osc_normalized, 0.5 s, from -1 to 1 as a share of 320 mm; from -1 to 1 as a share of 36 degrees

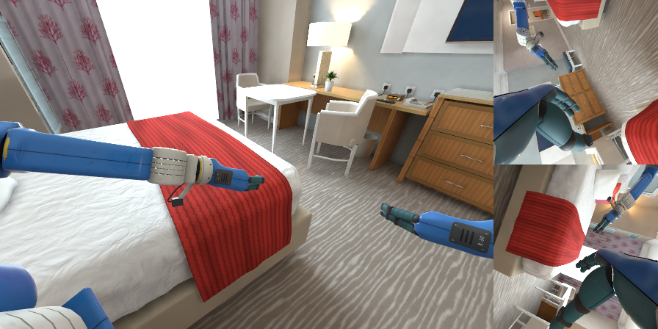R 544 -199 180, 87 0 -50, 0 100 0, 96, tips 15 -12 123, 21 106 124, 4 106 125. L 545 202 179, 87 0 -50, 0 100 0, 50, tips 15 -14 125, 21 -80 126, 4 -79 125. Base. Head 22 31. Camera 138 34 498, 79 32 -52, 37 -93 0

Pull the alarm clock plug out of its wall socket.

[0.000, -0.003, 0.000, 0.000, 0.000, 0.000, -1.00, 0.000, 0.000, 0.000, 0.000, 0.000, 0.000, 0.000, 0.000, 0.000, 0.000, -0.003, 0.001, 0.000, 0.000, 0.000, -0.04, 0.000, 0.000, 0.000, 0.000, 0.000, 0.000, 0.000, 0.000, 0.000, 0.149, -0.137, -0.412, 0.000, 0.000]
